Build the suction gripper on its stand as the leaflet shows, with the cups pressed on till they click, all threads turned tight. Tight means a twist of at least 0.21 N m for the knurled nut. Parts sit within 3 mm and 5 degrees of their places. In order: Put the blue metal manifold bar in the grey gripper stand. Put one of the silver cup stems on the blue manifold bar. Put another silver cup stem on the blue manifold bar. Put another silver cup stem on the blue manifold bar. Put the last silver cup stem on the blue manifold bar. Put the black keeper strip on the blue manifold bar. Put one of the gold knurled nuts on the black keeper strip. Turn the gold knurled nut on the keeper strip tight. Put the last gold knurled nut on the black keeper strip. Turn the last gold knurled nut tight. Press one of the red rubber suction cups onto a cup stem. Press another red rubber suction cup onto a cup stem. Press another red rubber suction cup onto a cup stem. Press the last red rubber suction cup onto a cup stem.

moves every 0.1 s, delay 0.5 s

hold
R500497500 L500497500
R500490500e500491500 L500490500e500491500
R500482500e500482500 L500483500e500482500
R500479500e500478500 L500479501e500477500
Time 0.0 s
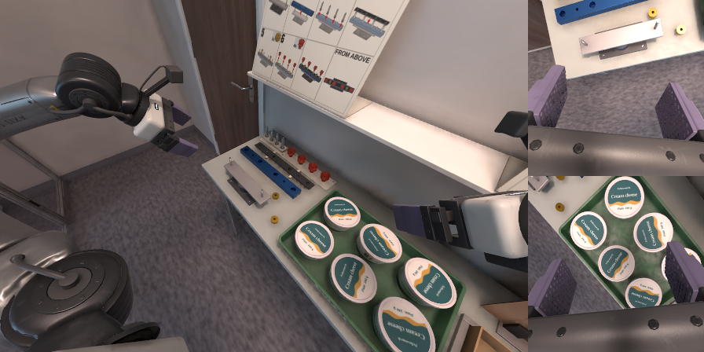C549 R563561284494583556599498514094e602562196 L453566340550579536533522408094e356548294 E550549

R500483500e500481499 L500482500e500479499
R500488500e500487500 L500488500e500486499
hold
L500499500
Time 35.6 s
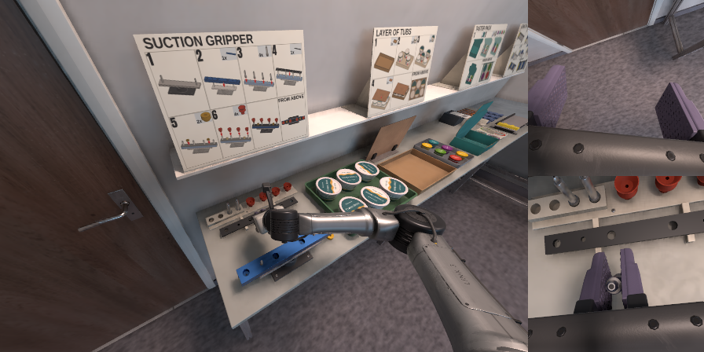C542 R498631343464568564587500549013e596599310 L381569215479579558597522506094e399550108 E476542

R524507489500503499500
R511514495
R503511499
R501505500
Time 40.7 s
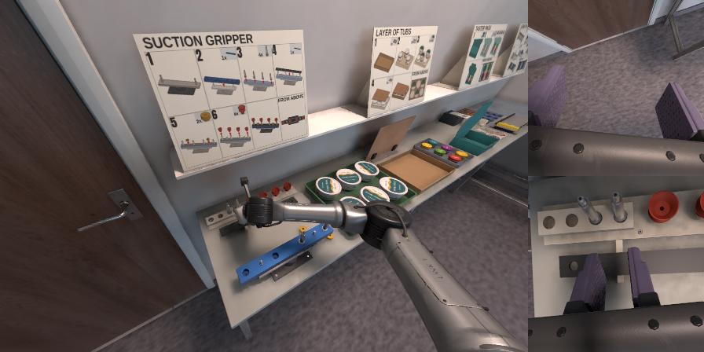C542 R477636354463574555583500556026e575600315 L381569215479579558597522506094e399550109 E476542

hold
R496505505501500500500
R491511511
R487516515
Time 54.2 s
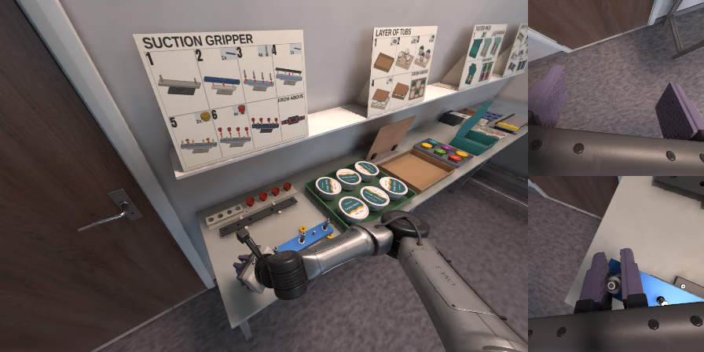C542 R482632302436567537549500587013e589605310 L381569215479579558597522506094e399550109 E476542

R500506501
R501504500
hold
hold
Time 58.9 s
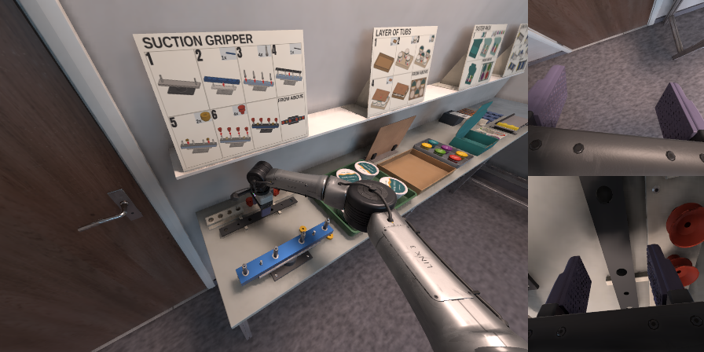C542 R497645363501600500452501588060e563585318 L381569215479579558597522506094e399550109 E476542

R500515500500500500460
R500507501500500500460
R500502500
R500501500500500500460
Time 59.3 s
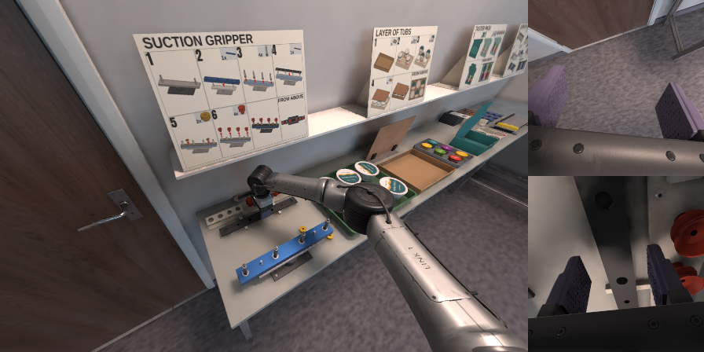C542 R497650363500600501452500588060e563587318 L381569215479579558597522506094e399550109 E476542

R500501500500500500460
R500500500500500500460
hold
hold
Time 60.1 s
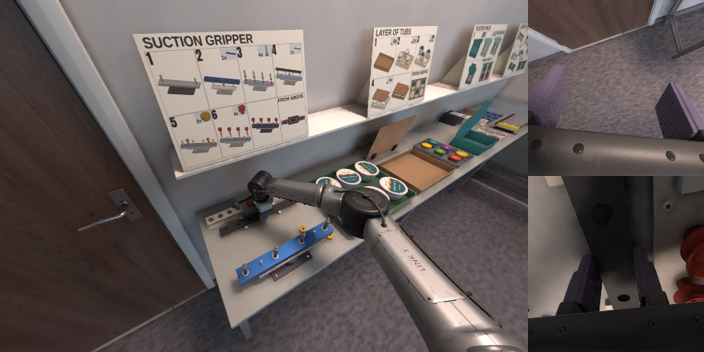C542 R496656362500600500453500588035e562591317 L381569215479579558597522506094e399550109 E476542

R500489499
R502479497
R507474487
R513475475
R519475465
R522474460e539481498
R521477463e536484496
R517480468
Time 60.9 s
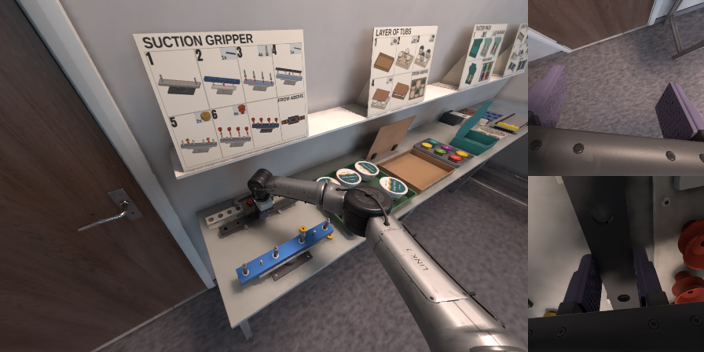C542 R497652362500600500453499588035e564589318 L381569215479579558597522506094e399550109 E476542

R514484473
R513484474
R517480468
R521476462500499500500
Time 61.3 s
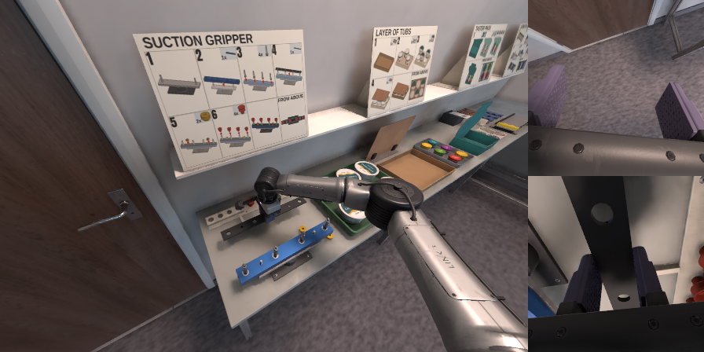C542 R504641349499600501453499588035e579582318 L381569215479579558597521506094e399550109 E476542

R521477462
R518481467
R512492478
R506502488
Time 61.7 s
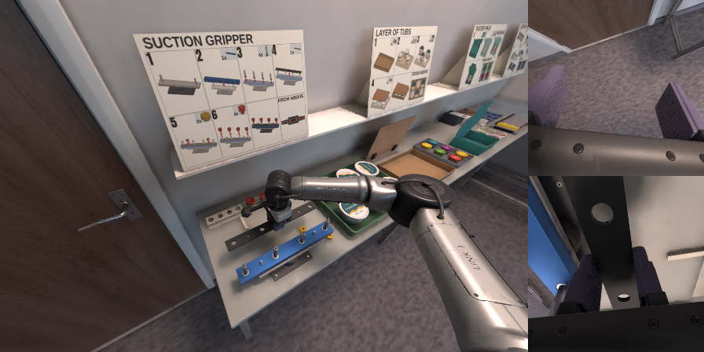C542 R510634336500600501453499588035e589578316 L381569215479579558597522506094e399550108 E476542

R502505495
R500502498
hold
hold
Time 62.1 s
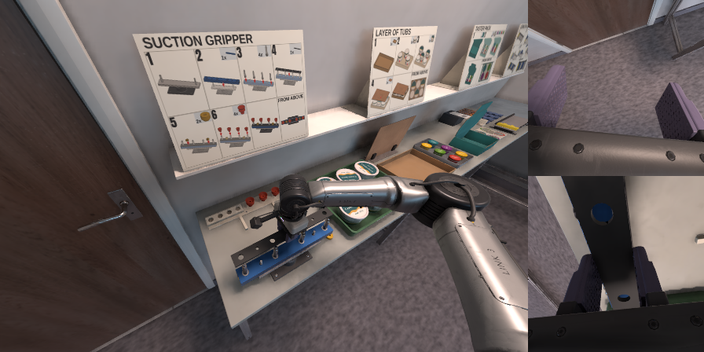C542 R518624321499600501452499588035e600574312 L381569215479579558597521506094e399550108 E476542

hold
R500500501
R501501502
R501503501
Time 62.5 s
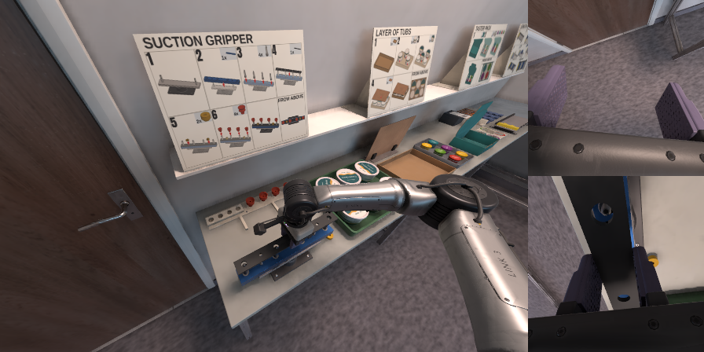C542 R520625318500600501452499588035e602575311 L381569215479579558597522506094e399550108 E476542

R501505500
R500505500
R500505500e500500500
R500505500e498498501
R500506500
R500505500
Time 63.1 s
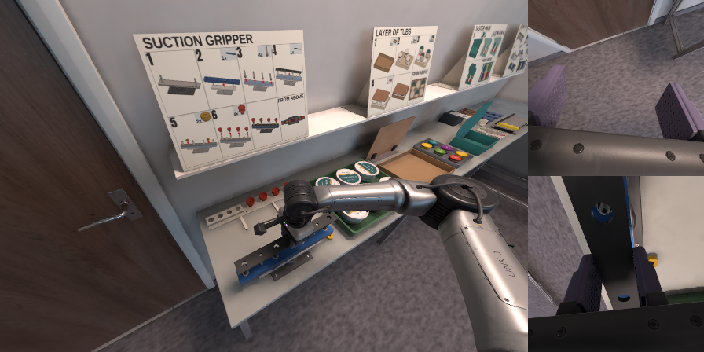C542 R520626318500600501452499588035e602575311 L381569215479579558597522506094e399550108 E476542

R500505500
R500506500
R500506500
R500505500
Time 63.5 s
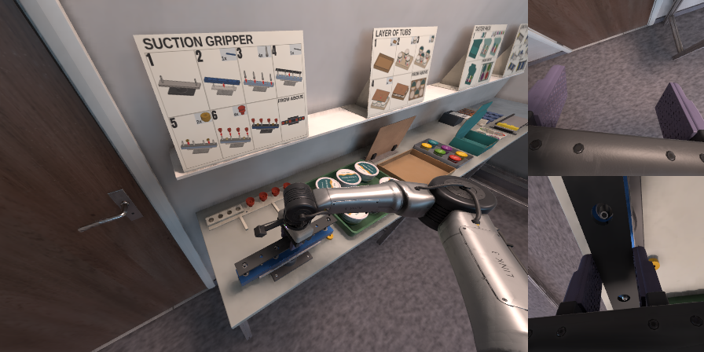C542 R520628318500600501452499588035e602575311 L381569215479579558597522506094e399550108 E476542

R500505500
R500505500
R500506500
R500506500
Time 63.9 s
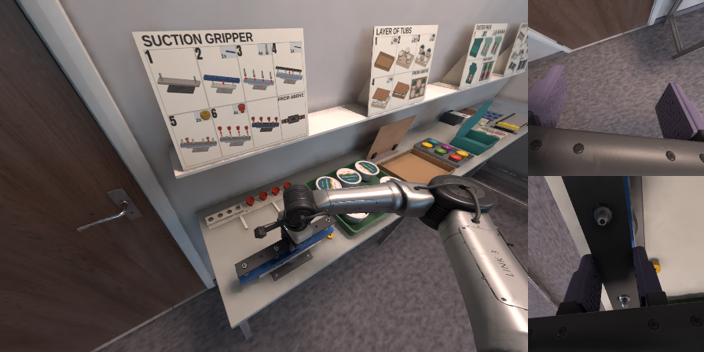C542 R520630318499600501452499588035e602575311 L381568215479579558597522506094e399550109 E476542

R500505500
R500505500
R500505500
R500505500
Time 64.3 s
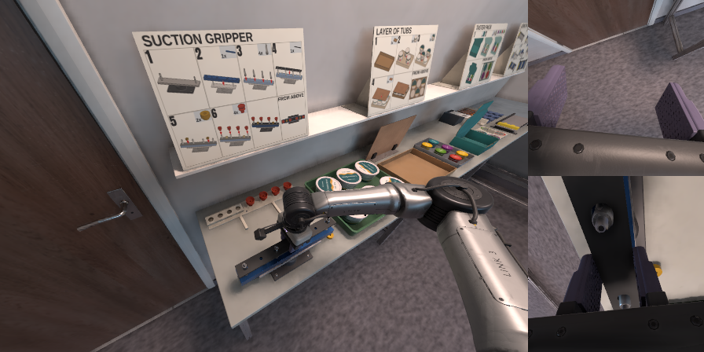C542 R520632318500600501452499588035e601577311 L381568215479579558597522506094e399550109 E476542

R500505500
R500505500
R500506500
R500506500
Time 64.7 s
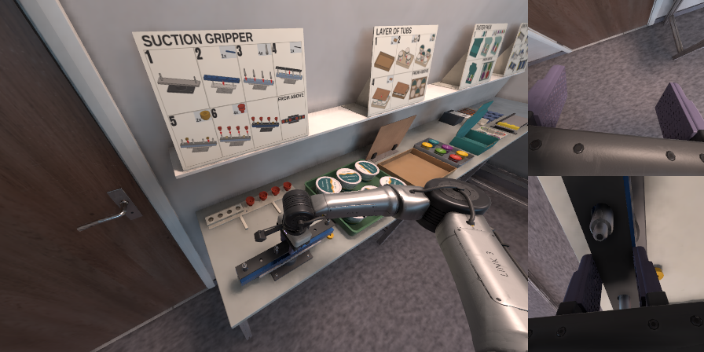C542 R520635318500600501452499588035e601578311 L381568215479579558597522506094e399550109 E476542

R500505500
R500505500
R500505500
hold
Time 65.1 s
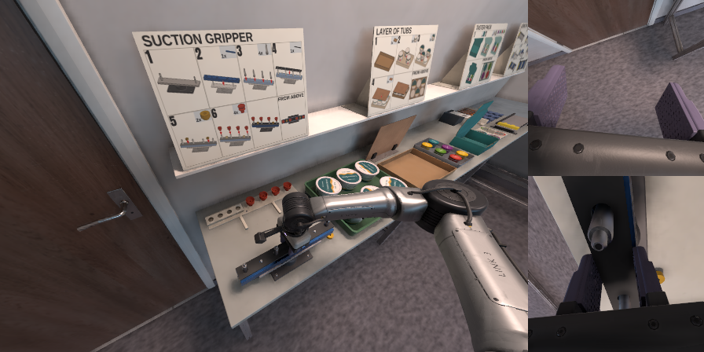C542 R520637318500600501452499588035e601579311 L381568215479579558597522506094e399550109 E476542

hold
R500500500
hold
hold
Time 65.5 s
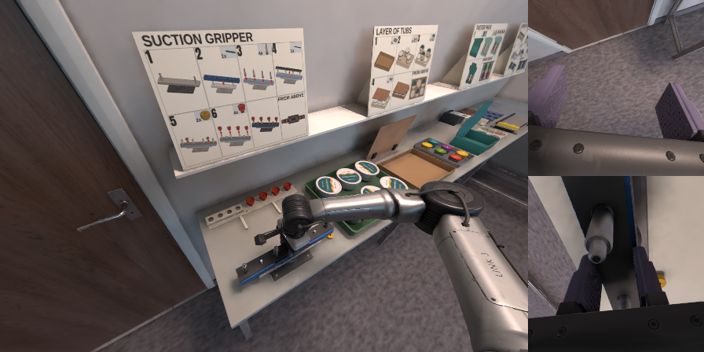C542 R520639318500600501452499588035e601580311 L381568215479579558597522506094e399550109 E476542

hold
R500500500500500500521
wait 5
R500496500
R500485500
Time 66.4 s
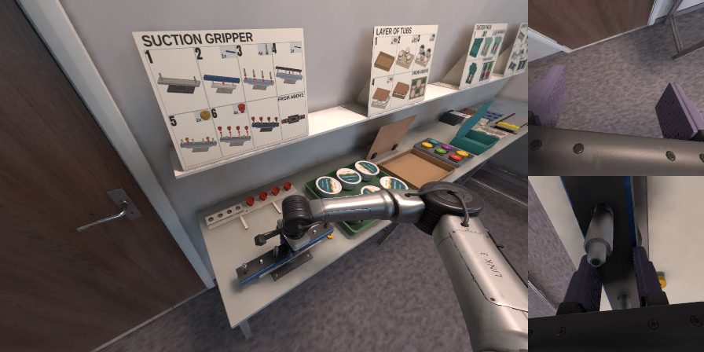C542 R520639318500600501452499588035e601580312 L381568215479579558597522506094e399550109 E476542

R500472500
R501459501
R502458504499497501486
R505472509497491503500
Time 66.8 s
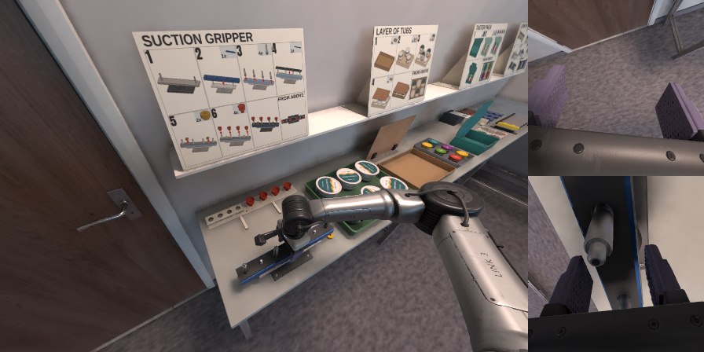C542 R520639318500600501452499588056e601580312 L381568215479579558597522506094e399550109 E476542

R509490515494484506500
R514505523492477509500
R517511527491473510500
R515510525492476508500
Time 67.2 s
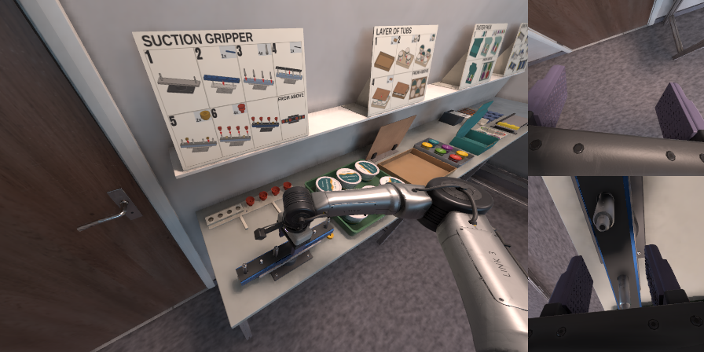C542 R520629318499600501452499588056e602576311 L381568215479579558597522506094e399550109 E476542

R512507521492480506500
R512507520492480505500e496503502
R513512519490477505500
R514522518488473504500
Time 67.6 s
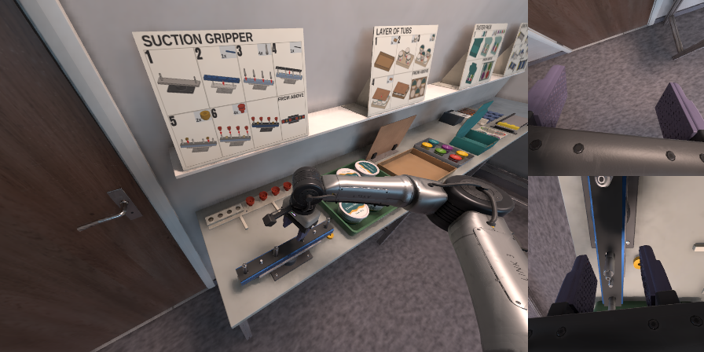C542 R524622325492599492434501575042e607575309 L381568215479579558597522506094e399550109 E476542

R514531517486470503500
R513535516485468502500
R512533514486471502500
R510526511489477502500
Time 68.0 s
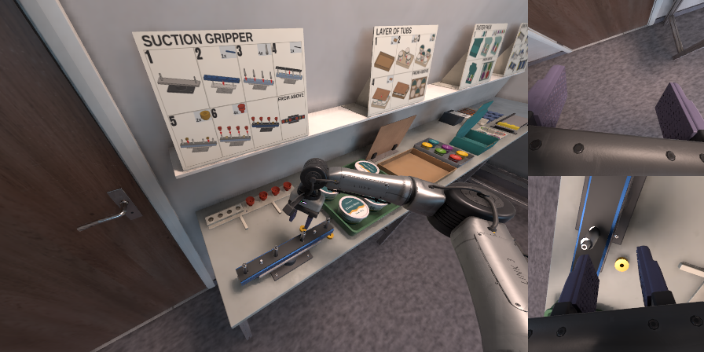C542 R530626334487596476414501550042e609578308 L381568215479579558597522506094e399550109 E476542

R507517507493484501500
R503509503497492500500
hold
hold
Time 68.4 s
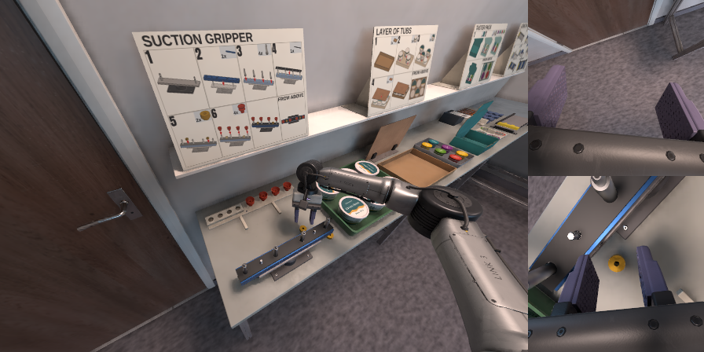C542 R536637342497589454401502510042e600584312 L381569215479579558597522506094e399550109 E476542

hold
R500508498
R500517495501500500500
R500522493
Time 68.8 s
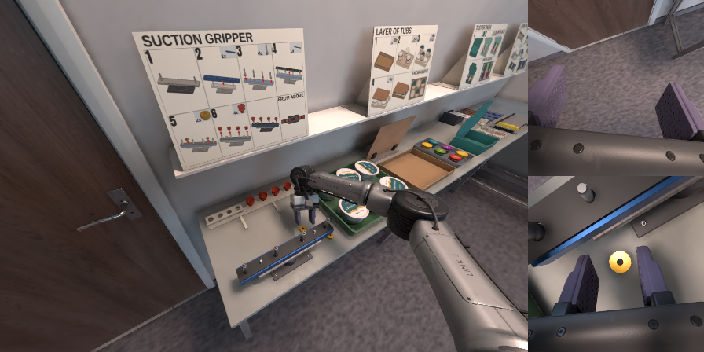C542 R539645345508583444401500486042e591589314 L381569215479579558597522506094e399550109 E476542

R501520494501500499460
R500514497500500500460
R500507498500500500460
hold
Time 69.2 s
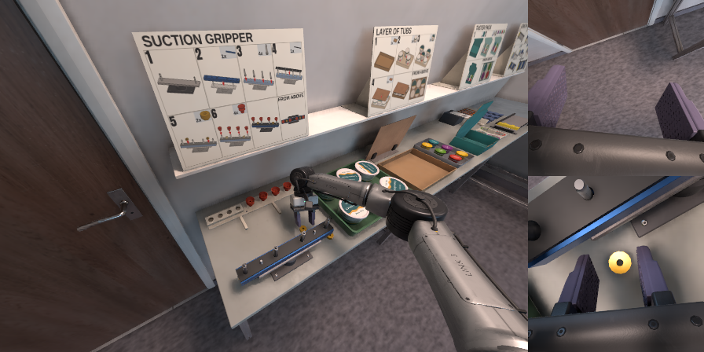C542 R539648344508583445401500486042e591590314 L381569215479579558597522506094e399550109 E476542

hold
R500500501500500500467
hold
hold
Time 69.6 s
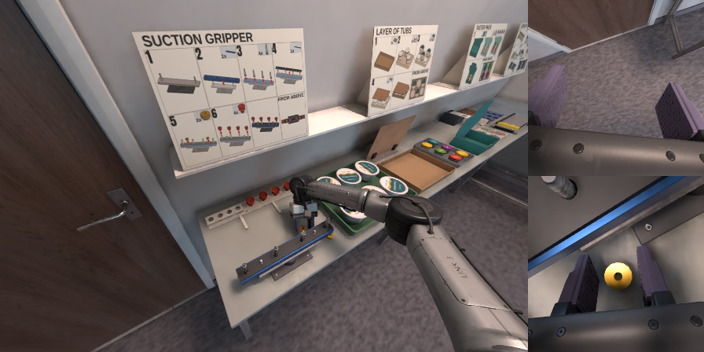C542 R539655342508583445401500486042e591593313 L381569215479579558597522506094e399550109 E476542

hold
hold
hold
hold
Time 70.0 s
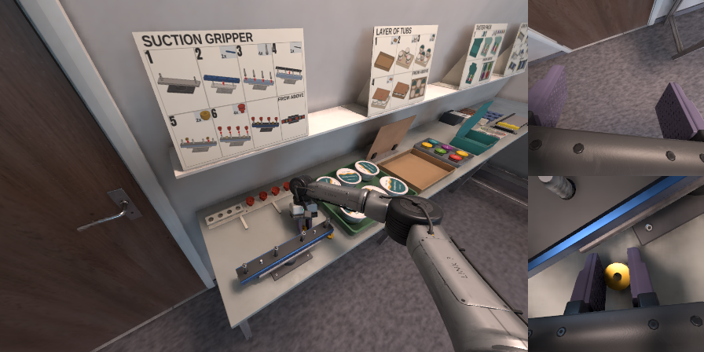C542 R539655342508583445401501486026e591593313 L381569215479579558597522506094e399550109 E476542

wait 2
R500489502
R498477504
R495464501500496500500e501481503
R490458494500492500500e499479504
R483457484500490500500e499480503
R476463475499488500500e492478505
R470471469499488500500e488478505
R466476466500488500500e482481506
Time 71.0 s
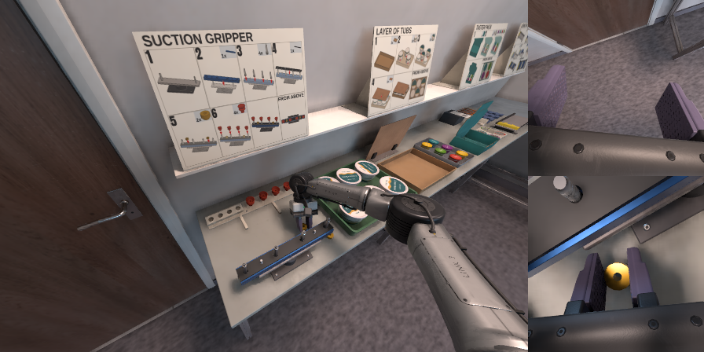C542 R538651343508583445401500486025e592591313 L381569215479579558597522506094e399550109 E476542

R465480464500488500500e479479506
R465481464499488500500e475482506
R465480465499489500500e471487505
R466481465500489500500e471490504
